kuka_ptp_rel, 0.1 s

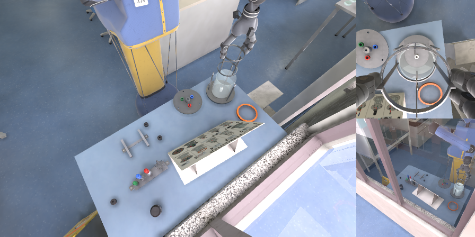R joints 122 0 -105 106 -67 27 120, 583 215 336, 0 -1 -100, 22 98 -1, 101, tips 0 -63 177, 15 61 178, -15 61 178. Torso joints 789. Base. Camera 962 -372 922, -35 24 -90, 55 83 0

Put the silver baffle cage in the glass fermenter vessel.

PTP_REL {A1 -0.76, A2 -0.39, A3 -0.51, A4 -0.04, A5 0.38, A6 -0.91, A7 0.21}
GRIP(86.6)
